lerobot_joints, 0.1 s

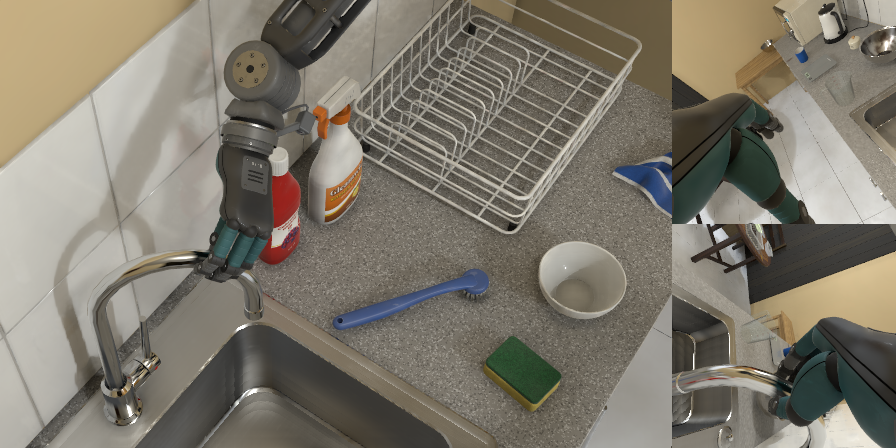R joints -44 129 0 75 -137 -30 -145, 655 -540 331, 56 -19 -81, 58 79 21, 15, tips 16 30 124, 21 59 125, 4 60 125, -13 61 122. L joints 90 5 -53 71 43 -103 48, 636 -6 538, 0 0 -100, -100 0 0, 96, tips 15 12 123, 21 -106 124, 4 -106 125, -13 -107 122. Torso joints 559. Camera 1164 -63 1368, -50 -31 -81, -57 82 4
{"right_j1.pos": -43.6, "right_j2.pos": 129.3, "right_j3.pos": -0.4, "right_j4.pos": 75.1, "right_j5.pos": -137.4, "right_j6.pos": -30.4, "right_j7.pos": -144.7, "right_grip.pos": 15, "right_thumb_x.pos": 15.5, "right_thumb_y.pos": 30.1, "right_thumb_z.pos": 124.0, "right_index_x.pos": 21.4, "right_index_y.pos": 59.4, "right_index_z.pos": 125.2, "right_middle_x.pos": 4.2, "right_middle_y.pos": 60.1, "right_middle_z.pos": 125.1, "right_ring_x.pos": -12.8, "right_ring_y.pos": 61.2, "right_ring_z.pos": 121.9, "left_j1.pos": 89.7, "left_j2.pos": 4.9, "left_j3.pos": -52.7, "left_j4.pos": 70.9, "left_j5.pos": 43.0, "left_j6.pos": -102.6, "left_j7.pos": 47.7, "left_grip.pos": 100, "left_thumb_x.pos": 15.0, "left_thumb_y.pos": 12.0, "left_thumb_z.pos": 123.1, "left_index_x.pos": 21.1, "left_index_y.pos": -105.6, "left_index_z.pos": 124.2, "left_middle_x.pos": 4.0, "left_middle_y.pos": -106.2, "left_middle_z.pos": 125.3, "left_ring_x.pos": -12.6, "left_ring_y.pos": -106.9, "left_ring_z.pos": 121.5, "t1.pos": 559.3}

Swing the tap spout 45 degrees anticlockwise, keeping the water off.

{"right_j1.pos": -43.1, "right_j2.pos": 129.3, "right_j3.pos": -0.7, "right_j4.pos": 75.3, "right_j5.pos": -137.3, "right_j6.pos": -30.2, "right_j7.pos": -144.4, "right_grip.pos": 0, "right_thumb_x.pos": 16.1, "right_thumb_y.pos": 47.9, "right_thumb_z.pos": 118.1, "right_index_x.pos": 20.8, "right_index_y.pos": 49.8, "right_index_z.pos": 121.7, "right_middle_x.pos": 4.6, "right_middle_y.pos": 55.6, "right_middle_z.pos": 123.0, "right_ring_x.pos": -12.5, "right_ring_y.pos": 56.7, "right_ring_z.pos": 120.4, "left_j1.pos": 89.7, "left_j2.pos": 4.9, "left_j3.pos": -52.8, "left_j4.pos": 70.8, "left_j5.pos": 43.0, "left_j6.pos": -102.6, "left_j7.pos": 47.7, "left_grip.pos": 100, "left_thumb_x.pos": 15.0, "left_thumb_y.pos": 12.0, "left_thumb_z.pos": 123.1, "left_index_x.pos": 21.1, "left_index_y.pos": -105.6, "left_index_z.pos": 124.2, "left_middle_x.pos": 4.0, "left_middle_y.pos": -106.2, "left_middle_z.pos": 125.3, "left_ring_x.pos": -12.6, "left_ring_y.pos": -106.9, "left_ring_z.pos": 121.5, "t1.pos": 559.5}
